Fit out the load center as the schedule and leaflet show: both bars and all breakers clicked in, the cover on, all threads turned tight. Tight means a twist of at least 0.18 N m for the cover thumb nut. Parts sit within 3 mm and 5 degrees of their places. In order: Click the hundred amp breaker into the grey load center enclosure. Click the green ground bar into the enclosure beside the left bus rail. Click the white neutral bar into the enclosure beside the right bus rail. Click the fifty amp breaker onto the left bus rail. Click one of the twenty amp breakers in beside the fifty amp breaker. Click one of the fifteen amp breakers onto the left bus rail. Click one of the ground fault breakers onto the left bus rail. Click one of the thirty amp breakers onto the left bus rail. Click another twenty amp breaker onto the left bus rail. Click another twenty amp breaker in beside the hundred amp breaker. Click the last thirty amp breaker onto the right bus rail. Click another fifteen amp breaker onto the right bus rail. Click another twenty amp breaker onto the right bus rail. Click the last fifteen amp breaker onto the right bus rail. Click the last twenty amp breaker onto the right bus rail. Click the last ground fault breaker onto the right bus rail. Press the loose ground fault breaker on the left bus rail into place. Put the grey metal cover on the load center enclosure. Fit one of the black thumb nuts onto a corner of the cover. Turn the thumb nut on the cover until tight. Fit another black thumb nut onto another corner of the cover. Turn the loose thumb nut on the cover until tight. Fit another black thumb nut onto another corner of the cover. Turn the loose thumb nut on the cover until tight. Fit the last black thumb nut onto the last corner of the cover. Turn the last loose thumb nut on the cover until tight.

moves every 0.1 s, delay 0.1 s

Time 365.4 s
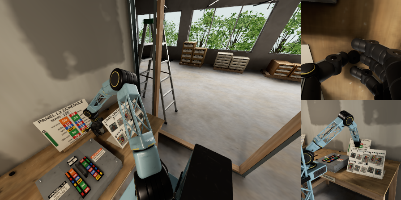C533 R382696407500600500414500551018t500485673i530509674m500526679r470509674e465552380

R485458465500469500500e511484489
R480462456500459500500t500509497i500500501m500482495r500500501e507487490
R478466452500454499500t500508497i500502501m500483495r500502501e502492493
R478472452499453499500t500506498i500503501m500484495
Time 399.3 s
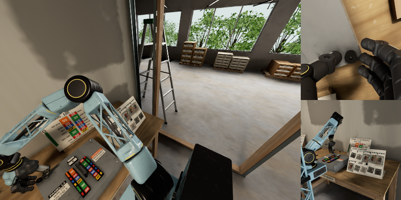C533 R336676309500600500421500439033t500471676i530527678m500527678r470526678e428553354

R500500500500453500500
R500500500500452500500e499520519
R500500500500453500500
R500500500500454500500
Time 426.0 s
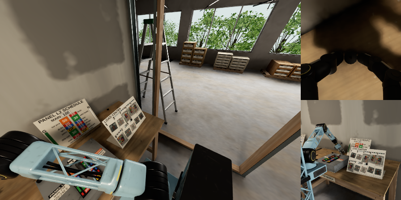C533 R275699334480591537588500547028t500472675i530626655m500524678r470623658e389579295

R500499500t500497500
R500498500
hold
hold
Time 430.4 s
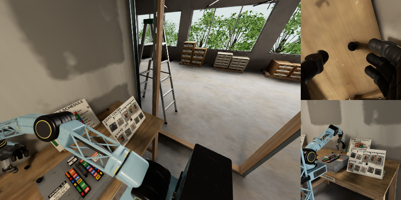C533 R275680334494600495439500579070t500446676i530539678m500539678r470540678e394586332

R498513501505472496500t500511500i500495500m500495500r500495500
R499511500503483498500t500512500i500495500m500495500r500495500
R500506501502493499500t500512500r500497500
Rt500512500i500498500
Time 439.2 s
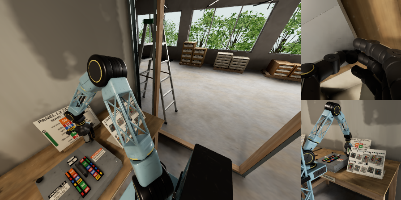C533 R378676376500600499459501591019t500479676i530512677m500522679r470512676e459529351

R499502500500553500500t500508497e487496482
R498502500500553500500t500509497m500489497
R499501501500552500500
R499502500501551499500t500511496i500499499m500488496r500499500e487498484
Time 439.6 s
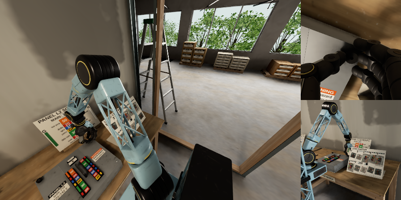C533 R377676376500600500532500595019t500479676i530513677m500522679r470513676e454527343

R499502501501551499500
R499502501500551500500i500499500
R499501501500551500500r500499500
R500501501500551500500
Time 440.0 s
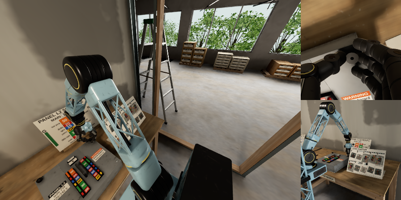C533 R377676376500600500587500550019t500480676i530512676m500523678r470512676e450526336

R500502501501545500500
R500501500501526500500
R500501500500509499500t500509497
hold
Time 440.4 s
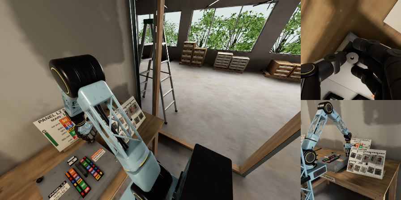C533 R377676377500600500600500501019t500480676i530512676m500523678r470512676e445525330

R501502500500500500500
R501501500
hold
Rt500505498m500492498
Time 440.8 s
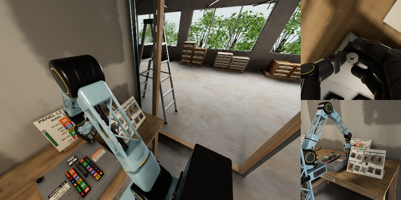C533 R377676376500600500600500501019t500480676i530512676m500523678r470512676e445526330

R500500500t500501500m500498500
R500499500500499500500t500499500m500501500
Ri500501500r500501500
R500500500500496500500t500499500i500502500m500501500r500502500e503500505
R500500500500488500500
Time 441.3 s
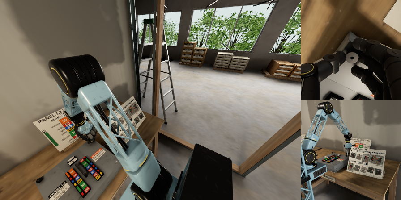C533 R377676376500600500600500502023t500478676i530512676m500524679r470512676e445525330

R501500500500477500500t500496499i500505500m500503499r500505500
R500500499500463500500t500493500i500511501m500506500r500510501
R501500500499454500500i500511502m500504500r500511502
R501500500499450500500t500496500i500509501m500501500
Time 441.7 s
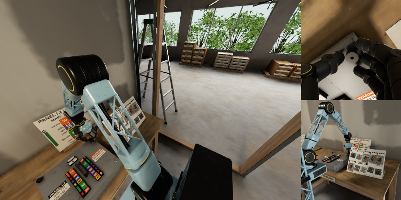C533 R377676376501600500591499540031t500474676i530519677m500528678r470519677e448526333

R501500500499449501500m500498500r500505501e514502520
R500500499500449501500
R501500500500449500500
R500500500499449500500r500501500
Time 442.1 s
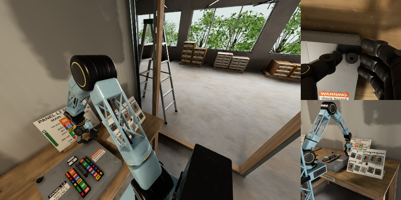C533 R377676376500600500542500591032t500472676i530526678m500527678r470526678e452526340

R500500500499449500500e514505521
R501500501499449500500
R501500500500449500500
R500500500499449501500
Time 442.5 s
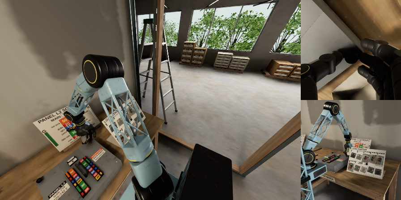C533 R378676376501600500470500595032t500472676i530526678m500527678r470526678e457528348

R500500500499450500500e514507522
R501500501499450500500
R500500501500449500500
R500500500500449500500e514510522
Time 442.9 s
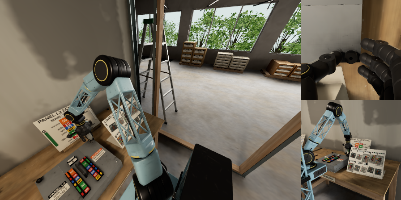C533 R378676376500600500414500552032t500472676i530526678m500527678r470526678e463531356

R500500500499449500500
R500501501499449500500
R500501501499449500500
R500500500500450500500e514515523
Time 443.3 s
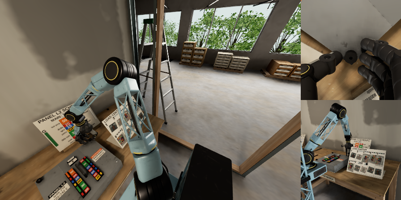C533 R378676376500600500402500481032t500472676i530526678m500527678r470526678e468535365

R500500501500450500500
R500500500499450500500
R499500499499450500500
R500501500500451500500e512519523
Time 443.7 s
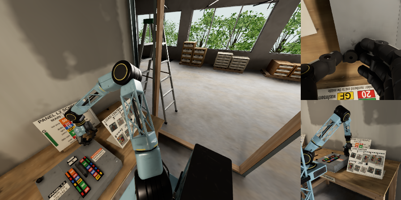C533 R378676377501600500439500421032t500472676i530526678m500527678r470526678e473541374

R500500500500451501500
R499500500499451500500
R499500500500452500500
R499501500500453500500e509521519
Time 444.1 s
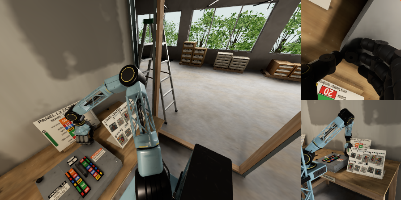C533 R377676377501600500504500400032t500472676i530526678m500527678r470526678e478549383

R500500499500453500500
R500500500500453500500
R500500500500454500500e508522517
R500501499499461500500
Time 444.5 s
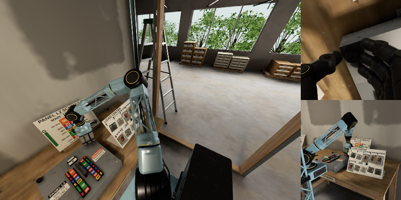C533 R377676377500600500566500425032t500472676i530526678m500527678r470526678e481557390

R500503500499472500500
R499503500500484500500
R500504499
hold
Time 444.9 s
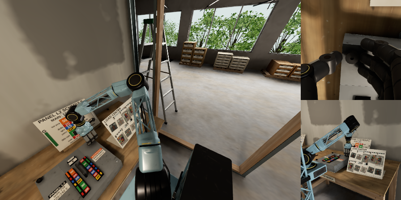C533 R377677377500600500588499452032t500472676i530526678m500527678r470526678e483564395

R500503500500500500500
hold
hold
R500500500t500502500i500499500m500498500r500498500
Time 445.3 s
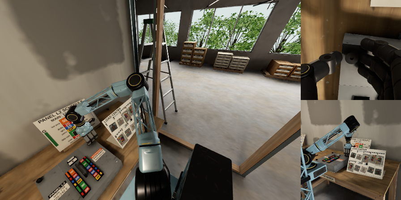C533 R377677377501600499588499453032t500472676i530526678m500526678r470526678e483564395

R500498500t500505500i500495500m500495500r500495500
R500498500501502501500i500492500
Rt500505500i500496500m500495500r500495500
R500500500500502500500t500505500i500496500m500501500r500495500
R500500501500506500500t500504500i500497500m500501499
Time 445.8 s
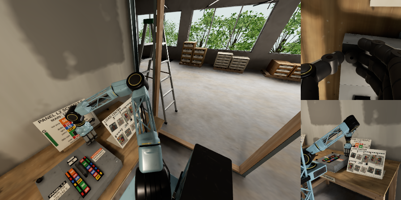C533 R377676376500600500588500452024t500476676i530520678m500523678r470522678e483563394

R500500501500520500500t500503499i500499500m500497499r500499500
R500499500500534500500t500509497i500496499m500491498r500497499e496486490
R500499500500543500500t500515493i500493497m500487497r500493497
R501500500500546500500t500517492i500492497e493481485
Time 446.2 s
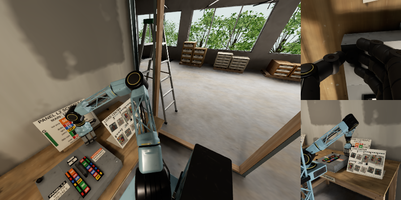C533 R377676377500600500572500431021t500479676i530518678m500523678r470518678e482560392

R501499499500548500500t500517493i500493498m500485496r500493498
R501499499500548500500r500496499e491480483
R501499498500549500500
R501499498500549500500
